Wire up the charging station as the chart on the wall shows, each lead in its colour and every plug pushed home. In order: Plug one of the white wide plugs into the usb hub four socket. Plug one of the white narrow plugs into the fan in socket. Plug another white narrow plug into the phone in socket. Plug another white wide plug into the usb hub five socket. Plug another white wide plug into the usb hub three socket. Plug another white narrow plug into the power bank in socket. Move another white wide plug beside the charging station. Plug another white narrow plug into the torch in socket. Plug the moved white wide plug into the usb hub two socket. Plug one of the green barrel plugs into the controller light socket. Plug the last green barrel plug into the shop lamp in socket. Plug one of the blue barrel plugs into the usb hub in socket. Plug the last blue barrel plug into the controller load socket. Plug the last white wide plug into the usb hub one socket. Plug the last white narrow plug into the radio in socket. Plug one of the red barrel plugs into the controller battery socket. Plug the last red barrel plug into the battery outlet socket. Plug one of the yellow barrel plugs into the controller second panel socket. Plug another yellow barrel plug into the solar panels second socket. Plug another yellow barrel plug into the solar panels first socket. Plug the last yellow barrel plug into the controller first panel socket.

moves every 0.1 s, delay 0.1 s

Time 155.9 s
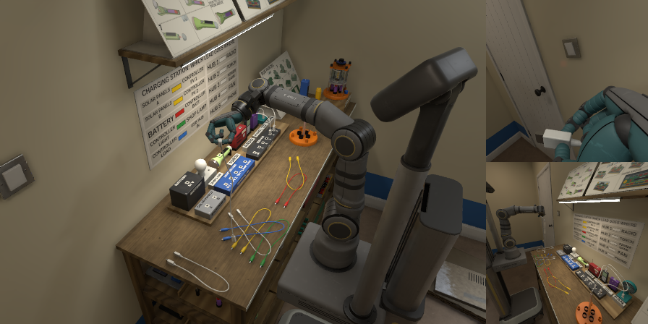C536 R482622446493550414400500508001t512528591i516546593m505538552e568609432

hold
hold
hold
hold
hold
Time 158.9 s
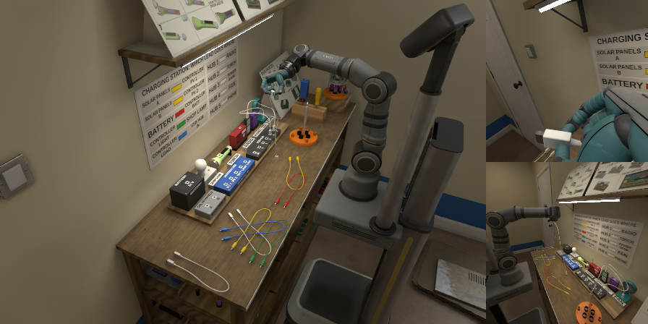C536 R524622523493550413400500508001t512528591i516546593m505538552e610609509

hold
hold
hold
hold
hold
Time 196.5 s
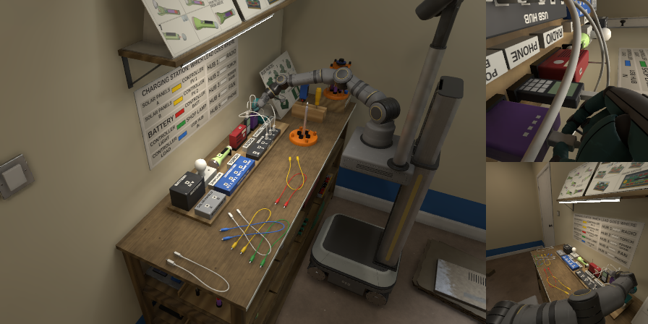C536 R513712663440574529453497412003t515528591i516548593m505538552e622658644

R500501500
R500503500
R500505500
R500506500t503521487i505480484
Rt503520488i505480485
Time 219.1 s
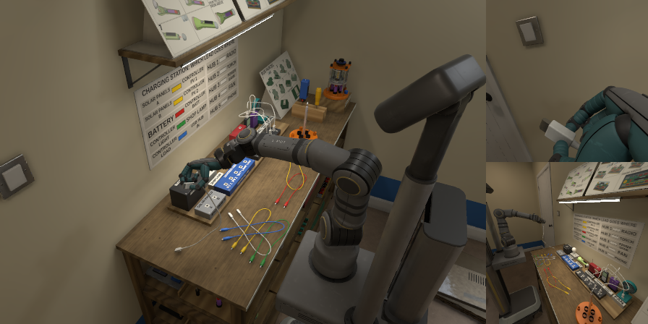C536 R461644427462555425411500545000t515529591i515546592m506537553e562611401

R515453494497479501500
R514456495497481501500
R513460495497482501500
R510468496498486501500
R508476497498489500500
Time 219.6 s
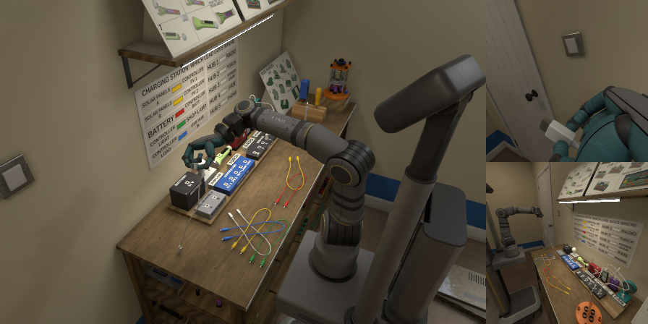C536 R468626424484552416402500518000t515529591i515546592m506537553e561610409

R504486498
R502493500499497500500
hold
hold
hold
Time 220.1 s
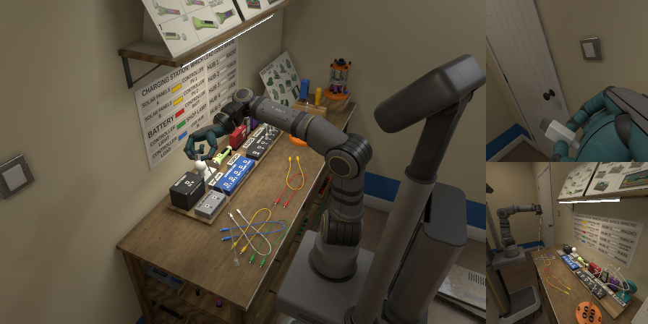C536 R471619423493550414400500509000t515529591i515546592m506537553e561609414

hold
hold
hold
hold
hold
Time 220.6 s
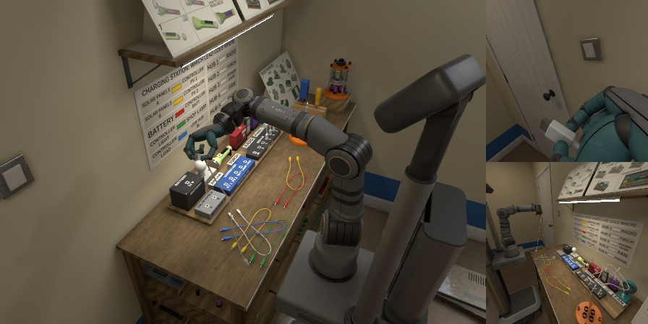C536 R471619423493550414400500509000t515529591i515546592m506537553e561609414

hold
hold
hold
hold
hold
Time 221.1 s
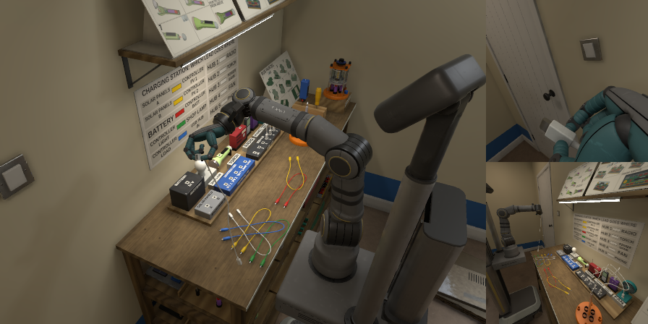C536 R471619423493550414400500509000t515529591i515546592m506537553e561609414

hold
hold
hold
hold
hold
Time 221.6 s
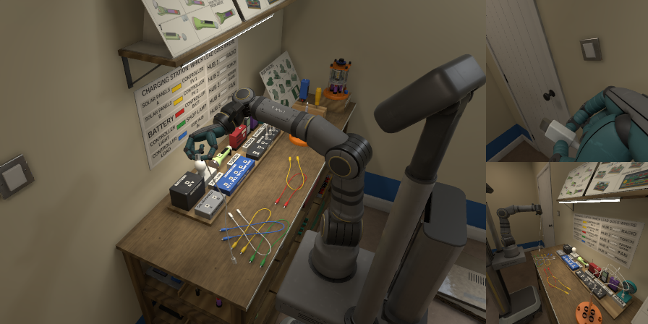C536 R471619423493550414400500509000t515529591i515546592m506537553e561609414

hold
hold
hold
hold
hold
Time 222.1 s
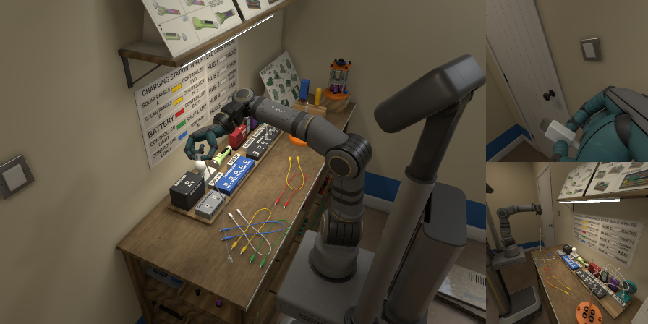C536 R471619423493550414400500509000t515529591i515546592m506537553e561609414

hold
hold
hold
hold
hold
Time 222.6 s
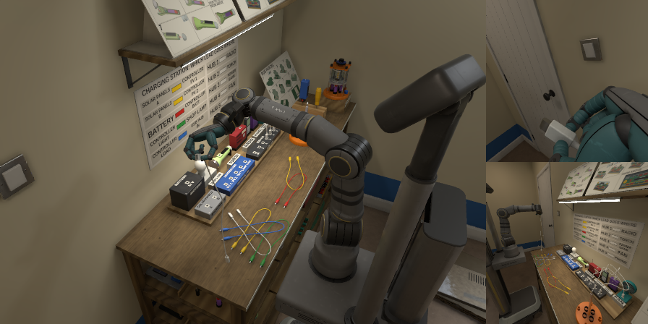C536 R471619423493550414400500509000t515529591i515546592m506537553e561609414

hold
hold
Rt503523482
hold
hold
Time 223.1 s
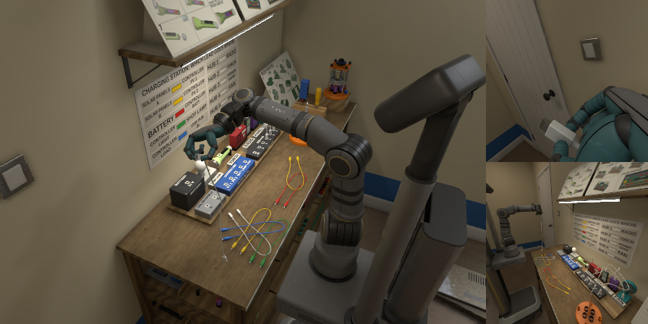C536 R471619423493550414400500509000t515529591i515546592m506537553e561609414

hold
hold
hold
hold
hold
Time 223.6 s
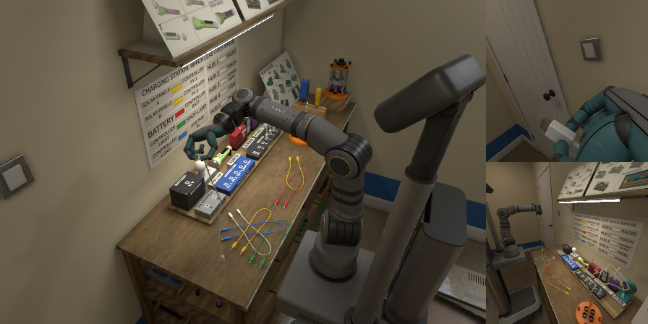C536 R471619423493550414400500509000t515530591i515547592m506537553e561609414

hold
hold
hold
hold
hold
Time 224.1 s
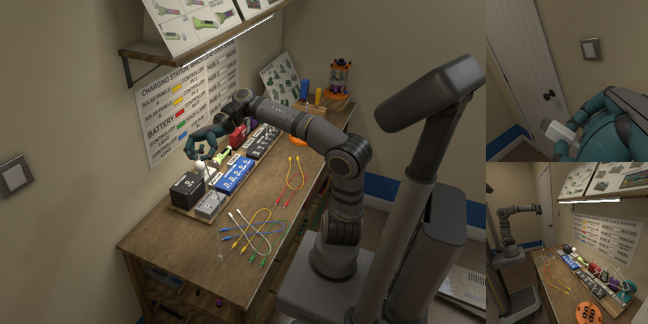C536 R471619423493550414400500509000t515530591i515547592m506537553e561609414

hold
hold
hold
hold
hold
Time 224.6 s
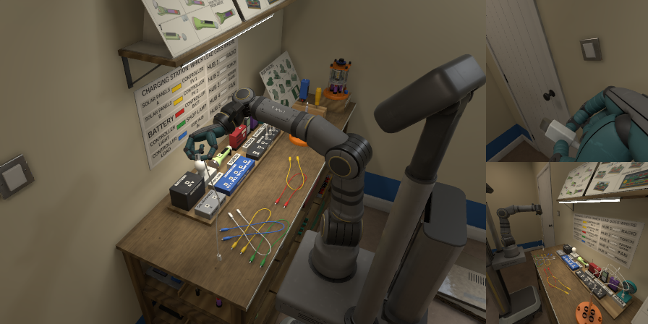C536 R471619423493550414400500509000t515530591i515547592m506537553e561609414

hold
hold
hold
hold
hold
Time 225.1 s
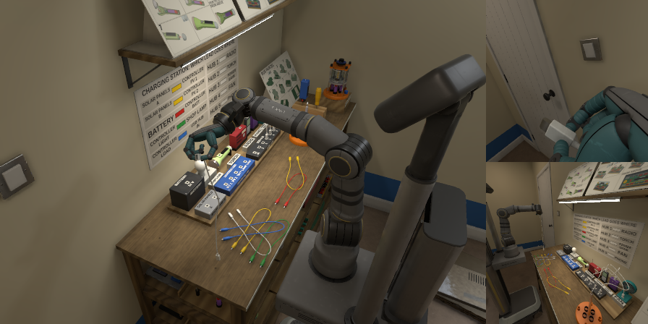C536 R471619423493550414400500509000t515530591i515547592m506537553e561609414

hold
hold
hold
hold
hold
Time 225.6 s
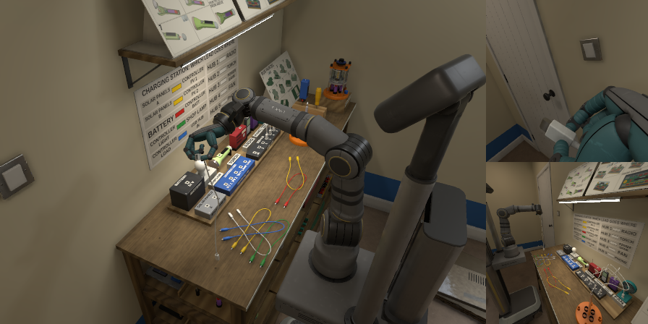C536 R471619423493550414400500509000t515530591i515547592m506537553e561609414

hold
hold
hold
hold
hold
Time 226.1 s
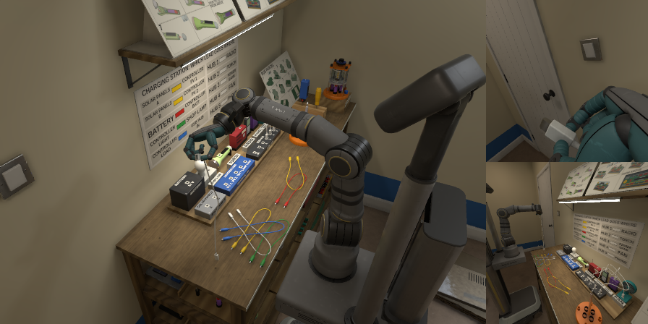C536 R471619423493550414400500509000t515530591i515547592m506537553e561609414

hold
B500496500
B500488500
B500477499
B500468499
B500459499
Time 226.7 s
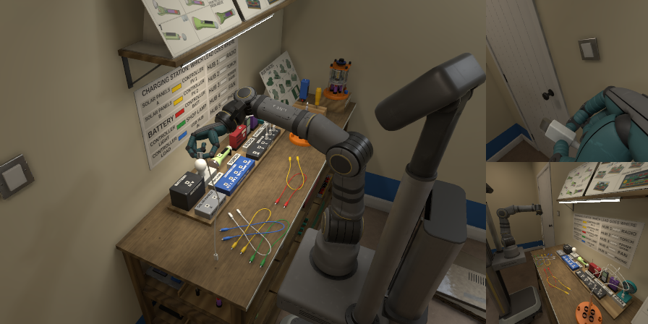C536 R472619427493550414400500509000t515530591i515547592m506537553e563609418

B500452499
B500444499
B501439499
B501434498
B500430498
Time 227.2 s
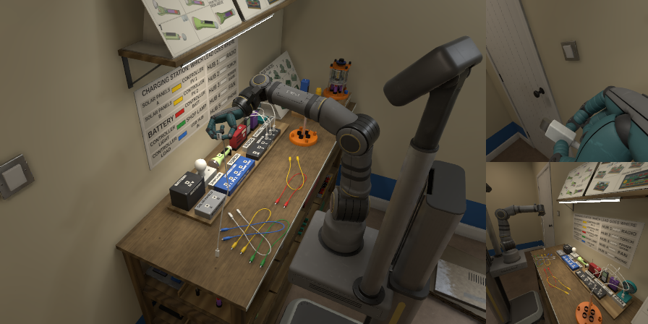C536 R484619450492550414400500509000t515530591i515547592m506537553e574609441

B500427498
B500426498
B500426498
B500428498
B501431499
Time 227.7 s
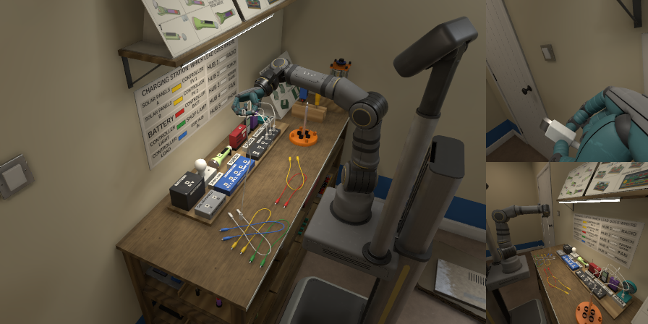C536 R501619484492550414400500510000t515530591i515547592m506537553e591609474

B501435499
B500439499
B500446498
B500453499
B500462499
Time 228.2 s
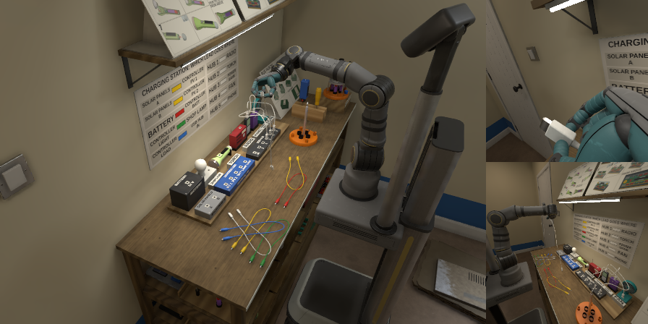C536 R517619514491550414401500510000t515530591i515547592m506537553e606609503

B500470499
B500480499
B500489500
hold
hold
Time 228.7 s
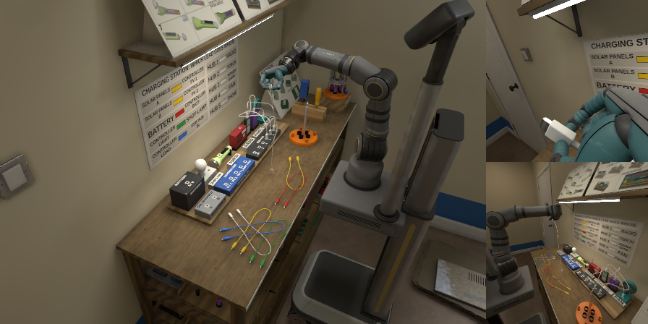C536 R523619527491550414401500511000t515530591i515547592m506537553e613609516

hold
hold
hold
hold
hold
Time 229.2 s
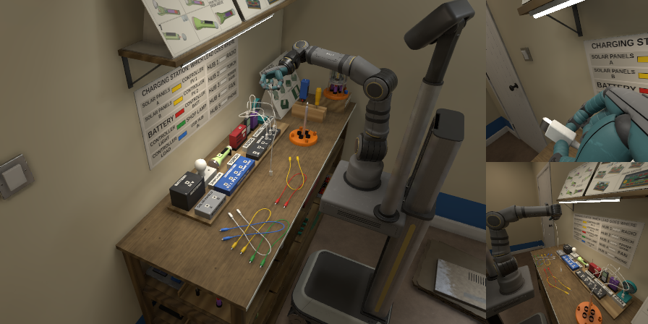C536 R523619526491550414401500510000t515530591i515547592m506537553e613609516

hold
hold
hold
R501506504501501500500
R501513508502501500500
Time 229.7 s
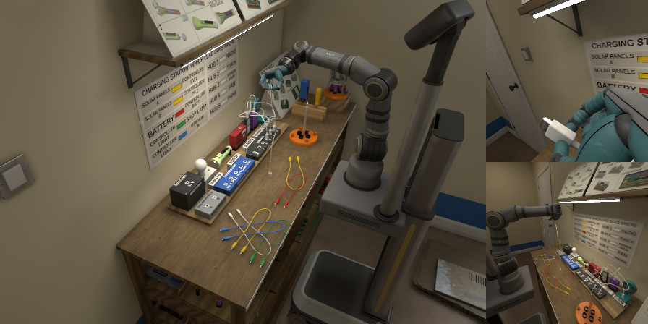C536 R523619526491550414401500510000t515530591i515547592m506537553e613609516

R503525514504503499500
R504535519506504499500
R506546525508505499500
R507554528510506499500e500500500
R507558531511507498500e501499505
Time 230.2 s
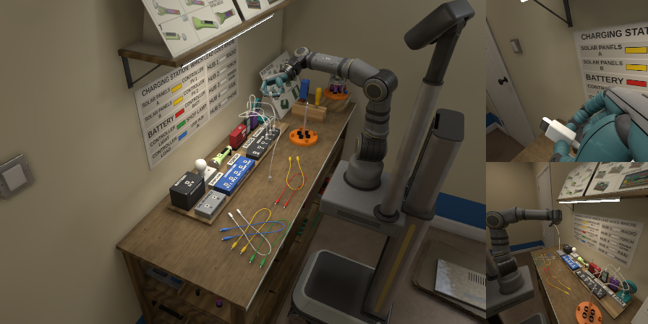C536 R524630532488555417401500515000t515530591i515547592m506537553e612609514

R507559531511507498500
R507560531511507497500
R507560531510507497500
R507560530510507497500
R507560530510506497500
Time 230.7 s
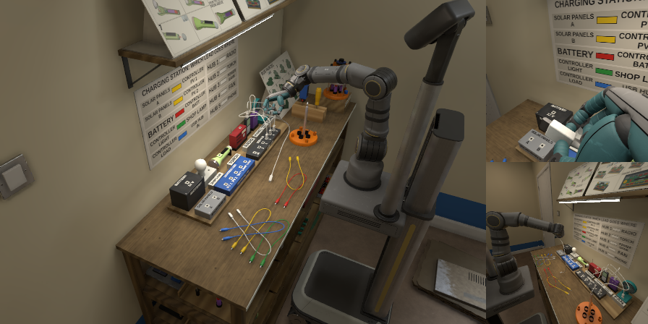C536 R527656545482567428403500524000t515530591i515547592m506537553e613609518

R507560529510506497500
R507561528510506497500e509505538
R506561526510506497500e507508540
R506562525509506497500e506511543
R505562525509506497500
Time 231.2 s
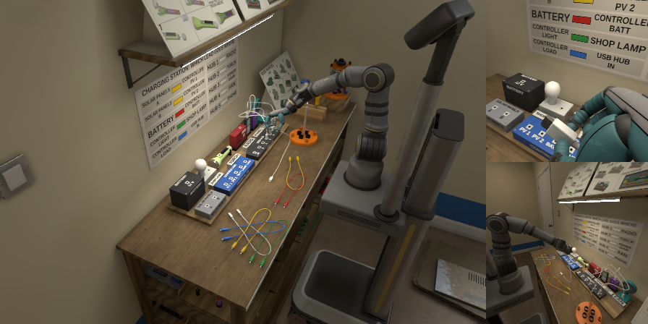C536 R530682557479577439405500533000t515530590i515547592m506537553e617610534

R506562525509506496500
R506562524509506496500
R506562524508506496500
R506563524508506496500
R505563524508506496500t502522483i505479483
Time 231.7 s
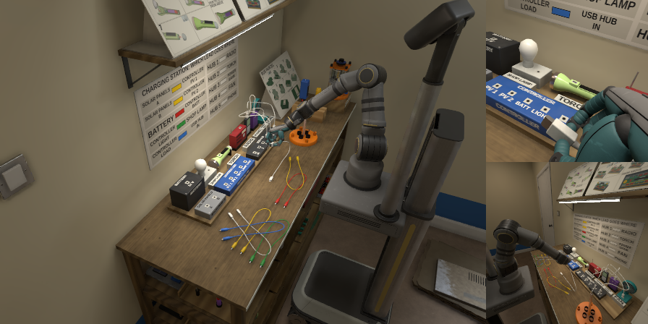C536 R532708567478584450408500540000t515530590i516546592m506537553e619619554

R505561524508505496500
R505558522508505497500
R505551519506504497500
R504542515505504498500
R502530509
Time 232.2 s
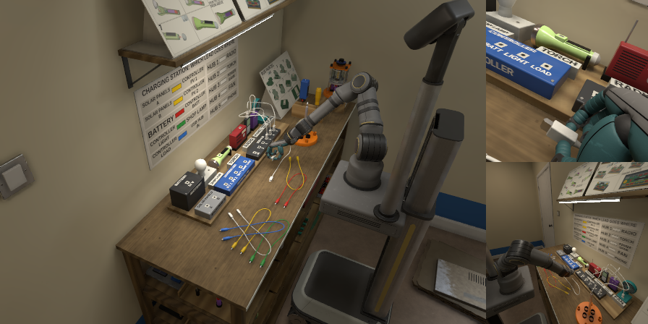C536 R535734577479590461412500547000t513531590i516546592m506537553e622637574

R500520504
R500511502
hold
hold
hold
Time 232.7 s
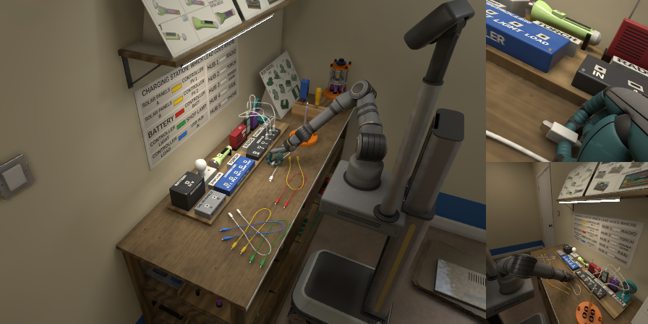C536 R535743580480591464413500548000t513531590i516546592m506537553e625647579

hold
Rt504518488i504483489
Rt501507497i501493497
Rt500499500i500500501
Rt500499500i500501500
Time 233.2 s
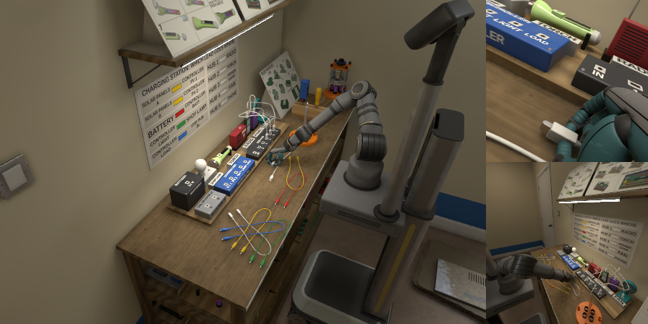C536 R535743580480591464413500548000t513530590i515546592m506537553e625647579

Rt500498499i500502499
Rt500498499
Rt501495500i500506499m500500501
Rt502495500i499507499m500499505
Rt502498501i499505500m500500505
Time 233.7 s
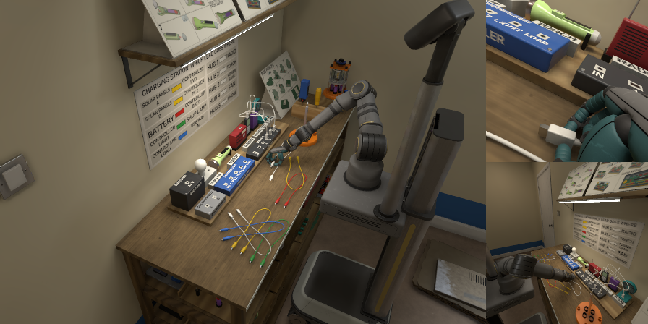C536 R535743580480591464413500548005t512527590i515550592m506537553e625647579

Ri499501500m500500505
Ri500499500m499500505
R500500500499500500500
R500500500497500502500
R500500500493500504500m500500502
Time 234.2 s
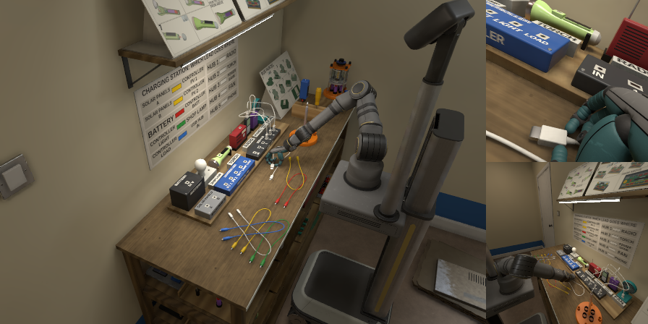C536 R535743580480591463413500548008t514524591i515554592m505536561e625647579

R500500500490500506500
R500500500486500507500
R499501500484500508500e498509504
R500501500483500509500
R500501500483500509500
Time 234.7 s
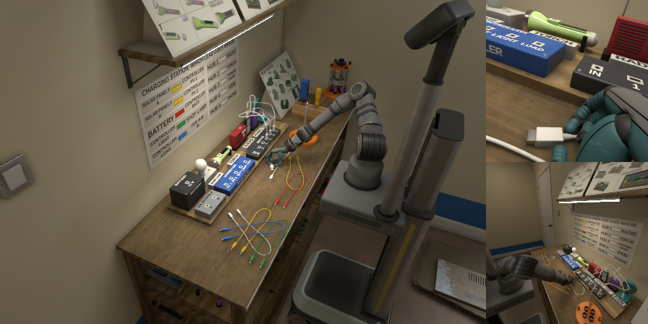C536 R535743579473583451413500548008t514525591i515554592m505536562e624649580

R500501500484500509500
R499501500485500508500
R499502500487500507500t500501500
R500501500490500506500
R500501500493500504500
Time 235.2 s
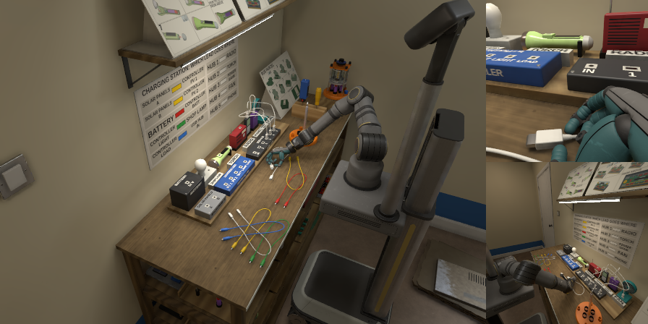C536 R535742578463565434412500548008t514525591i515554592m505536562e624655582

Rt500501499
hold
Rm500501500
hold
hold
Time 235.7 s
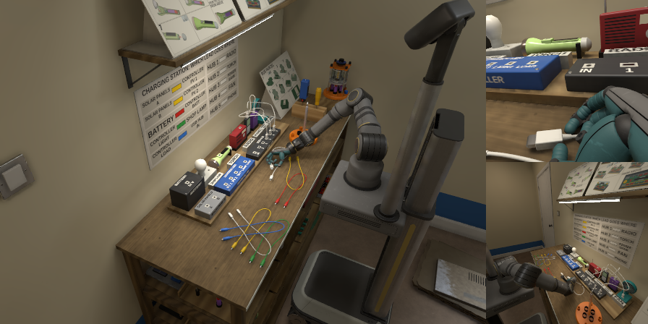C536 R535742578461560430412500548007t515526590i515554592m505536562e624657583

Rt500499500
hold
hold
Rt500499501
Rm500500501
hold
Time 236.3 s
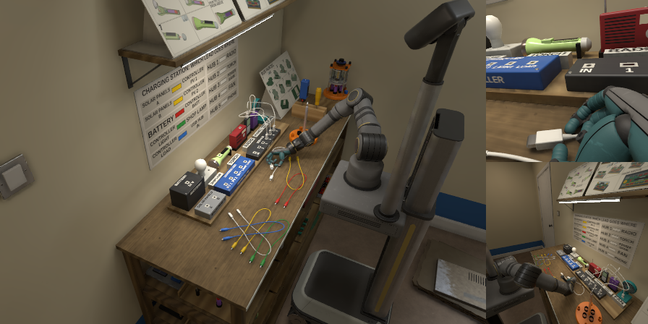C536 R535742578461560430412500548008t515525590i515554592m505537562e624657583

hold
R499497500
R499494498
R498494493
R497497488
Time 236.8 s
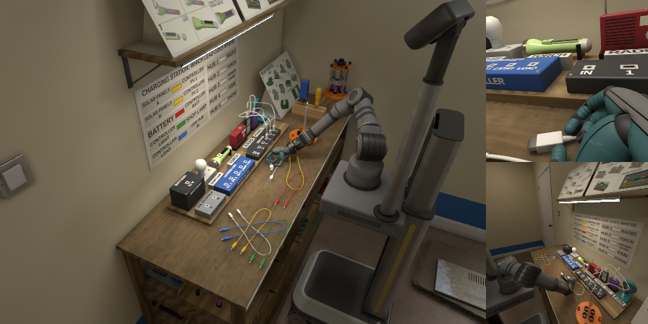C536 R534741578461560430412500548008t515524591i515554592m505537563e624657583

R497502489
R499506493
R500506498
hold
Rt500501500
